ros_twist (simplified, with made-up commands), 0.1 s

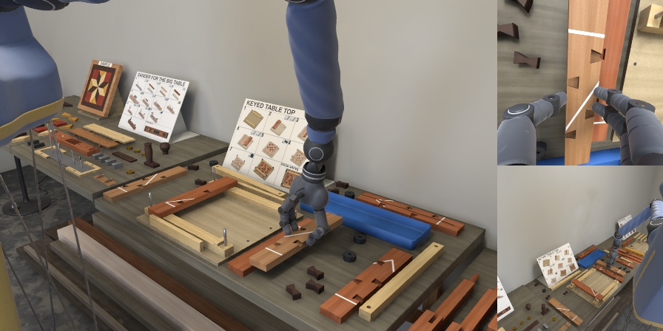R 340 -749 65, 8 17 -98, 42 89 18, 44, tips 0 -33 176, 15 33 178, -15 33 178. Base. Camera -776 -992 724, 88 31 -37, 32 -95 -2

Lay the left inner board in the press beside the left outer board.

twist: {linear: {x: 0.076, y: 0.194, z: 0.170}, angular: {x: 0.08, y: -0.03, z: 0.00}}
gripper: {position: 0.029}
thumb: {thumb_x: 0.000, thumb_y: 0.000, thumb_z: 0.000}
index: {index_x: 0.000, index_y: 0.000, index_z: 0.000}
middle: {middle_x: 0.000, middle_y: -0.010, middle_z: 0.001}
cmd_vel: {linear: {x: 0.000, y: 0.000}, angular: {z: 0.00}}
